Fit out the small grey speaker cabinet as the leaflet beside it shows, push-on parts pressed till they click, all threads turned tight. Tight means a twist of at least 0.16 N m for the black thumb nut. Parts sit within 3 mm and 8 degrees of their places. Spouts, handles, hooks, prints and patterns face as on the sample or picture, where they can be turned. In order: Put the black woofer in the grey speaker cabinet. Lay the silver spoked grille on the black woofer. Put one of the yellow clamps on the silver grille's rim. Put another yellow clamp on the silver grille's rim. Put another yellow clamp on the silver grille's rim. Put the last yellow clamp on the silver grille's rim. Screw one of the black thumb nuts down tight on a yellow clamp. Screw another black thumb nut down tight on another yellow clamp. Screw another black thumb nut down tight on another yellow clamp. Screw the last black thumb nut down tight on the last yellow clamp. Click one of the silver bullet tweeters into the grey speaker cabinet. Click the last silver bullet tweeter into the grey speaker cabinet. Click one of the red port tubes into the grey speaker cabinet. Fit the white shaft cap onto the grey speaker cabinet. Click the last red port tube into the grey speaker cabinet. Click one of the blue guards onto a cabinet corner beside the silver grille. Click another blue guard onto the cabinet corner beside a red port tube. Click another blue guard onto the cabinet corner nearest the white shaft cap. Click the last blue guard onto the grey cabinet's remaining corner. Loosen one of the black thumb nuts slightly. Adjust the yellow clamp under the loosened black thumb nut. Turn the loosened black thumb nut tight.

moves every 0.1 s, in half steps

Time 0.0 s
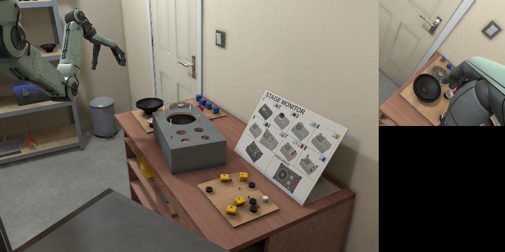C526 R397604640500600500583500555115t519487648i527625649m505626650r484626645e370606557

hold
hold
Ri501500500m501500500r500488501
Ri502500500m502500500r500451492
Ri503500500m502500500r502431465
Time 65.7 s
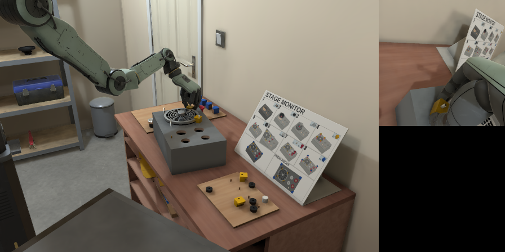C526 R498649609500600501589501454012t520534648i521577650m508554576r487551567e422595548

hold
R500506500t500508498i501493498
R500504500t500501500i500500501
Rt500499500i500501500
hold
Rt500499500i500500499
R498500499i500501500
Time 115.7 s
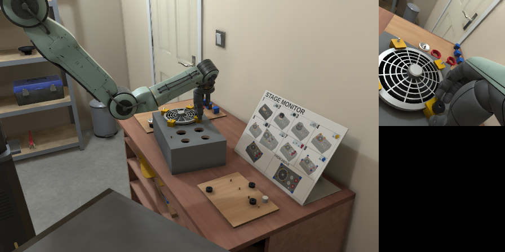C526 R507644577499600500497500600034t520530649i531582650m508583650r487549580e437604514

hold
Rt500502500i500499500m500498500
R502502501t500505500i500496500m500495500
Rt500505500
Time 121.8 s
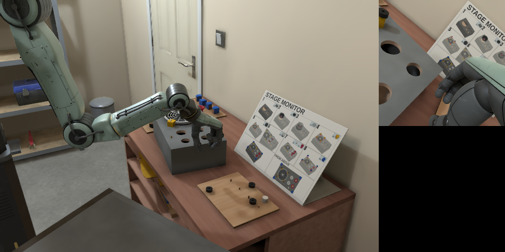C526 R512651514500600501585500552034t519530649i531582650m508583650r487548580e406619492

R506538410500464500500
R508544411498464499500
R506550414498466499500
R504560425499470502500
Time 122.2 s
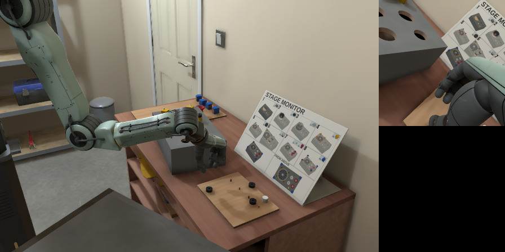C526 R513661495501600501569499573034t519530649i531582650m508583650r487548580e411618486

R505562442499474502500
R503552469498482499500
R501536491498490499500
R500516500
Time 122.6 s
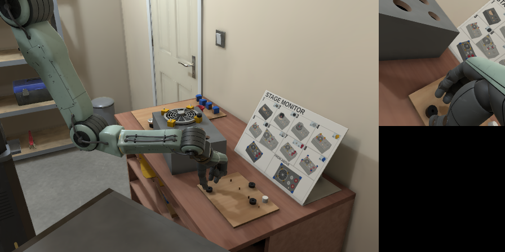C526 R514671489500600501559499581034t519530649i531582650m508583650r487548580e416616482

R499504502
hold
hold
R500514500
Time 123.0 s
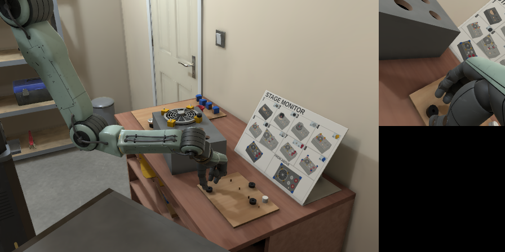C526 R514672489500600500559500580034t519530649i531582650m508583650r487548580e416616483

R498528499t500501500i500499500m500498500
R498530499497500501500t500500501m500499500
R500524500t500504500i500499500m500498500r500500499
R502512501t500501500
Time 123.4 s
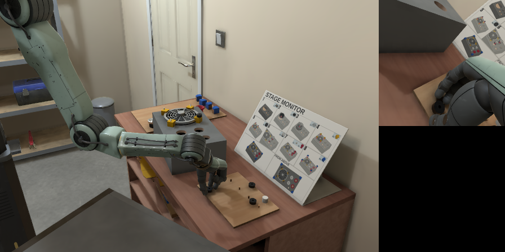C526 R513678489500600499559501580030t520532649i530581650m508581650r487548580e416616483

Rt500502499
Rt500505499i500498500m500498499r500500499
Rt501509498i500497499m500496498r500500496
Rt501510498i500496499m500495498
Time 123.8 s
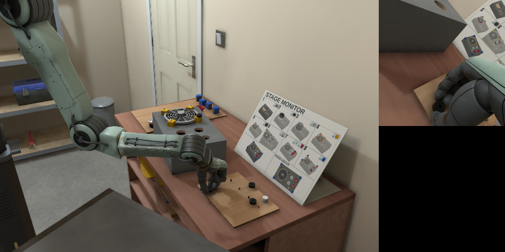C526 R513678489500600499559501580021t520539647i530579649m508577648r487549577e416616483

Rt500508498i500496499r500500496
Rt500505499r500500497
Rm500497500r500500497
Rt500505499i499497500r500501497
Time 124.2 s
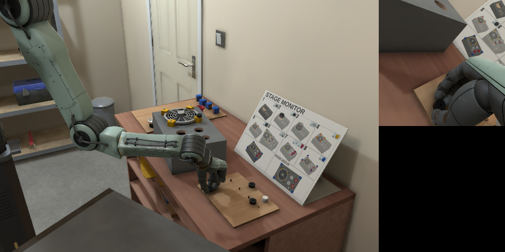C526 R513678489500600499559501580017t520541647i531578649m508576649r487549573e416616483

Rr500501497
Rt500506498i499496499m500496499r500501497
Rr500501497
R500492500i500496499
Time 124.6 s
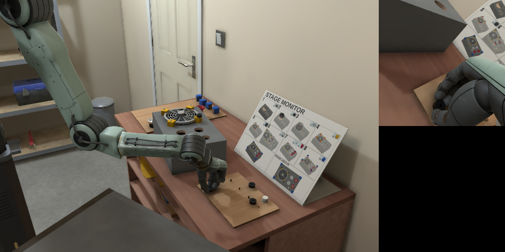C526 R513678489500600499559501580016t520541647i530577649m508575649r486550569e416616483

R500476500r500501498
R497454505500498500500r500501499
R494434513500492500500
R488424530502484501500
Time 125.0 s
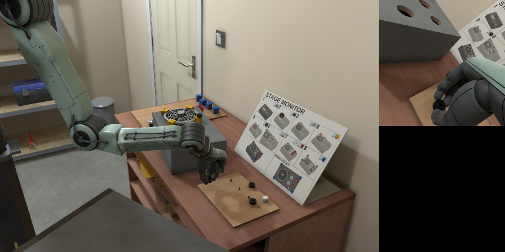C526 R513666491500600499556501583016t520541647i531577649m508575649r486551567e416616483

R479424553502478501500
R470434571500474500500
R467444581499470502500
R467450585501470503500
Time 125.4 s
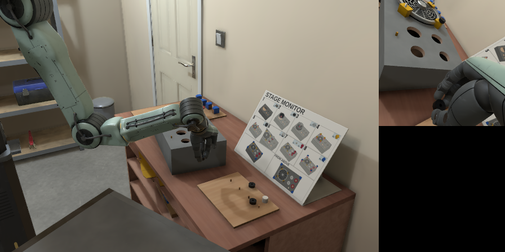C526 R506652506501600499538501592016t520541647i531577649m508575649r486551567e416616486

R465454587502470501500
R464460588502468501500
R463464590501466503500
R462466592501466503500
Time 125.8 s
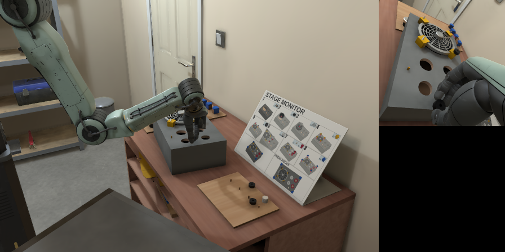C526 R498644526500600499515501599016t520541647i531577649m508575649r486551567e418616492

R461470594502466501500
R461472594502466501500
R461474594502466501500
R463476595502466501500
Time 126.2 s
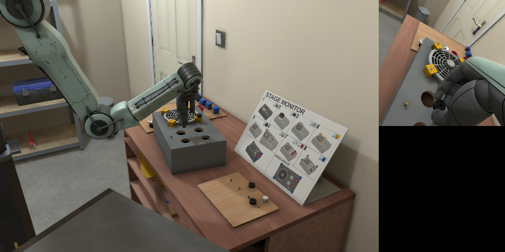C526 R490638546501600499489501599016t520541647i531577649m508575649r486551567e421615498

R460478595503466502500
R460480595502466501500t501506499
R460482595502466501500
R462486596502468501500
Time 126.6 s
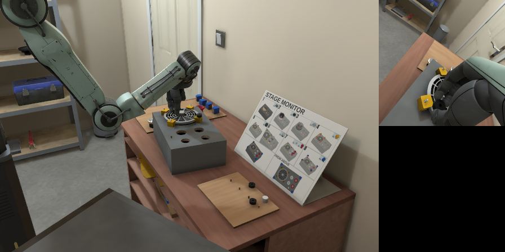C526 R481633567501600499464501593016t521541648i531576649m508575649r486551567e425612508

R460490595501470503500
R460494595502470501500
R462498596502470501500
R462506592502474501500
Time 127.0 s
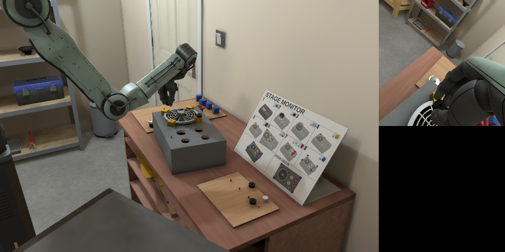C526 R472633588500600499444501583016t521541648i531577649m508575649r486551567e428607520

R465518584502476501500
R474528561502482501500
R487532532503488499500
R496528510503494499500
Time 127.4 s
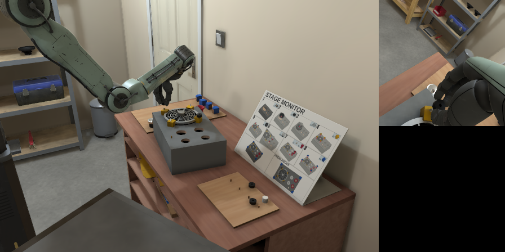C526 R468639600500600499434501575016t521541648i531577649m508575649r486551567e428604528

hold
hold
hold
hold
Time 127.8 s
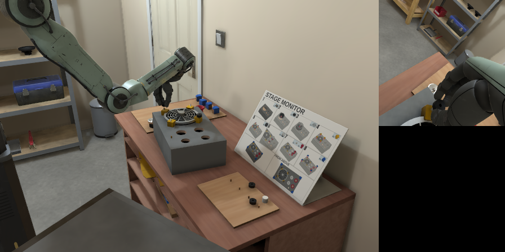C526 R468640599500600500434500575016t521541648i531577649m508575649r486551567e428604527

R500502500t500507498m500496498
R498506499
R498510499
R498510499
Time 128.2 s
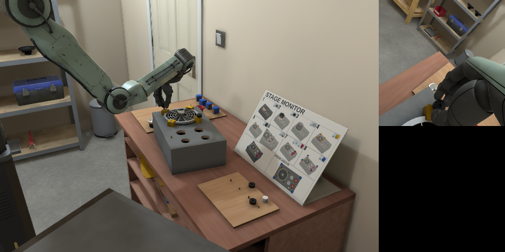C526 R467641599500600500434500575016t521541648i531576649m508575648r486551567e427605527

R500510500
R500510500
R500510500
R500508500
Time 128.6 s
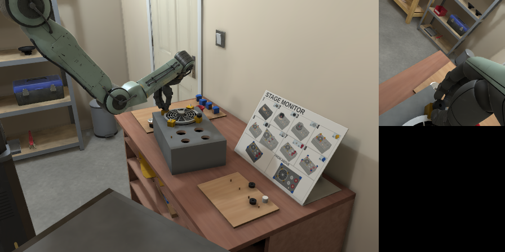C526 R467643599500600500434500575016t521540648i531576649m508574648r486551567e427605527

R500506500
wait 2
Rt500506499m500498500
R500504500t500502500i500499500m500499500
Rt500499500i500501500m500501500
hold
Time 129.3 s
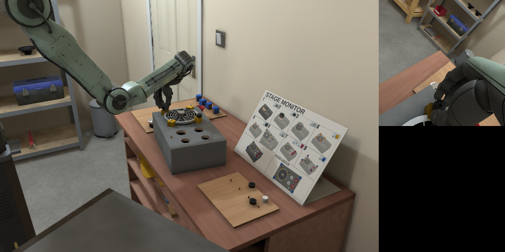C526 R467643599500600500434500575017t521539648i531577649m508575648r486551567e427605527

R500504500t500499500i500501500m500501500
Rt500499500i500501500m500501500
Rt500497500i500504500m500503500
R501500503t500496500i500504500m500505500
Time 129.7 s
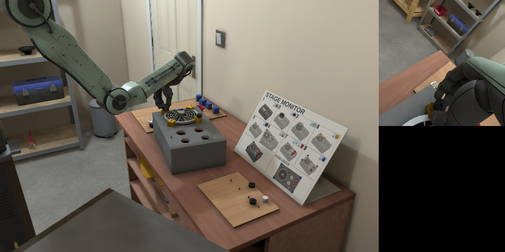C526 R467644599500600500434500575021t520538648i531579649m508577648r486551567e427605527

R498496518m500504500r500500501
R496494530t500495500m500503501r500498506
R488496512t499496500r500499506
R477498488r500498506
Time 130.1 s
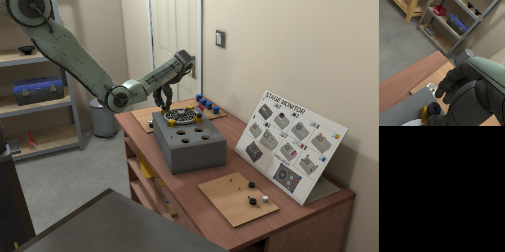C526 R466643602500600499434500575034t521528649i531582649m508581649r487550572e427604528

R464498485r500499503
R457498497t501504500
R462500516t501506499
R475502534t501508499
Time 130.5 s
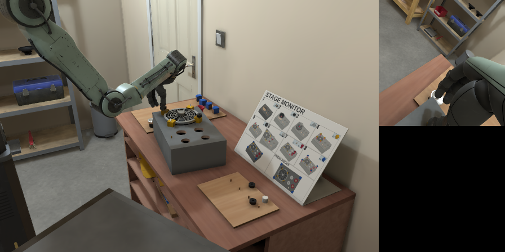C526 R459643601500600500434500575036t521527649i531582649m508581649r487549575e422608526

R495502542t499507499
R515500540t497505499
R532500524t497502500
R539500505t498500500
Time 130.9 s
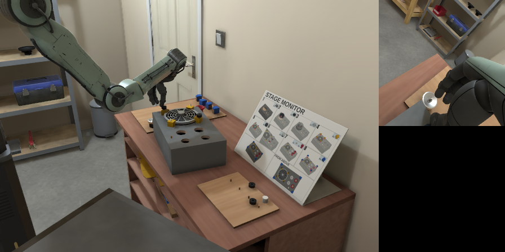C526 R461643609500600499434501575028t520534648i531582649m508581649r487549575e425604531

R534500486t500497501i500500501m500501501r500500502
R527500472t500494501
R510500461t501493501
R490500459t502494501
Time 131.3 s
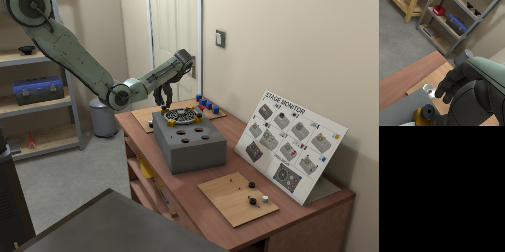C526 R467643605500600500434500575032t516531648i531582650m508582650r487549577e428603530

R471500468t504496501
R460500485t504499501
R460500508500500500500t503501500
R468502525t502503500
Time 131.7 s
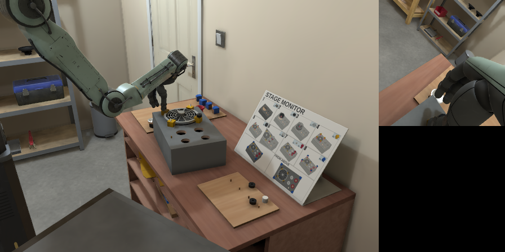C526 R460643601500600500434500575038t521526650i531582650m508582650r487549577e422608526

R485502536t501504499
R504500540t499505499
R524500534
R539500521t494502500
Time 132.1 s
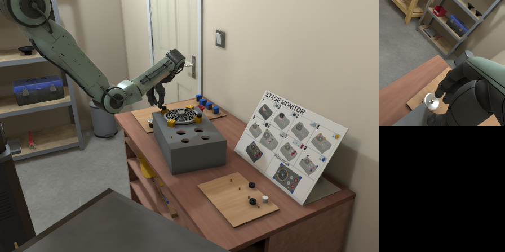C526 R459643608500600500434500575030t524533648i531582650m508582650r487549577e424605531

R542500500t495499500
R538500481t496496500
R522500464
R506500456t499495501
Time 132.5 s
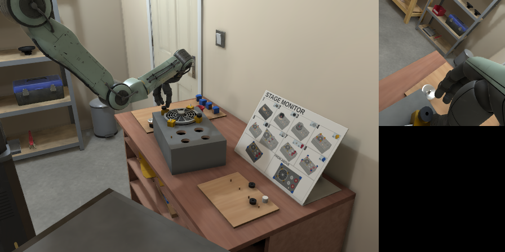C526 R467643606500600500434500575031t517533648i531582650m508582650r487549577e428603530

R484500462t502496501
R466500475
R461500495t504500500
R461502514t504502500
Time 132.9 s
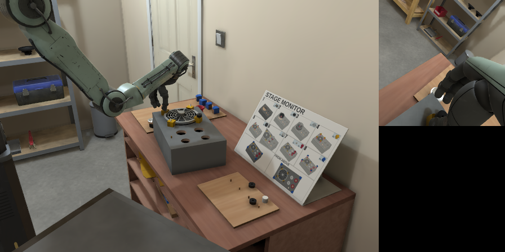C526 R461643600500600500434500575037t518526649i531582650m508582650r487549577e423607526

R474500531t502504500
R489500540t500505500
R512500538t499505499
R531500531t496504499
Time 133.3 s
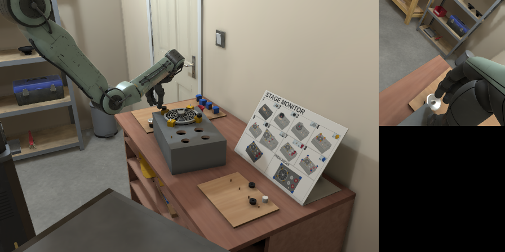C526 R458643607500600500434500575032t524531649i531582650m508582650r487549577e423606530

R541500513t496501500
R543500496t496498500
R535500489
R524498487t498495501
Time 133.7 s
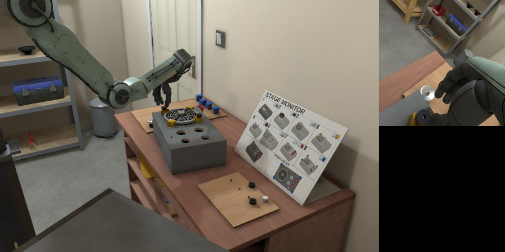C526 R466643608500600500434500575030t519533648i531582650m508582650r487549577e428602532

R512498477t500497501r500500501
R504498463t501498500i500501500r500500502
R496504460
R491506469
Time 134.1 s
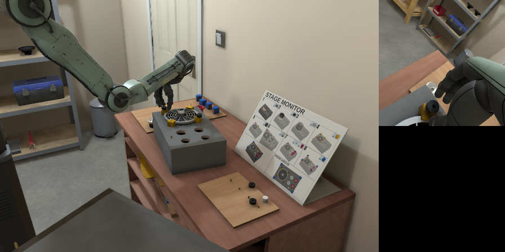C526 R468643602500600500434500575034t519530648i531582650m508582650r487549579e428604528

R492504483r500500501
hold
hold
hold
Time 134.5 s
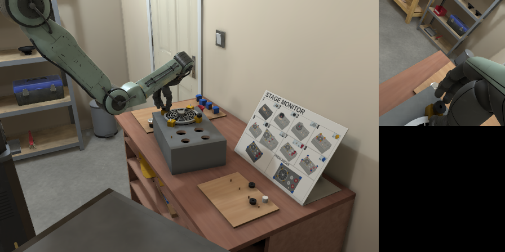C526 R467644599500600500434500575034t519530648i531583650m508582650r487549580e426605526

R503498518
R500494531
R491494511
R479500485
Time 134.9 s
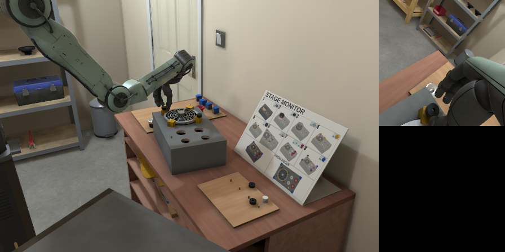C526 R466643603500600500434500575036t518528648i531583650m508582650r487549580e427604529

R469500481t501502500
R462500493
R461500514t502505500
R472500530
